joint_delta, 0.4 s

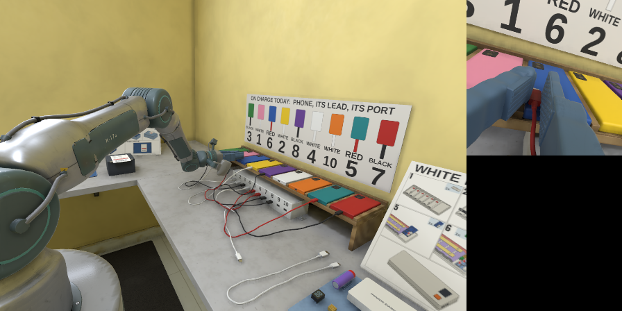R joints -67 71 64 -119 64 -39, 535 704 126, 96 27 -1, 27 -96 0, 11. Torso joints 143. Base. Camera 275 -291 426, 21 94 -28, 98 -21 4

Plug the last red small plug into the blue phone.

R501496507499494501490 B500500500
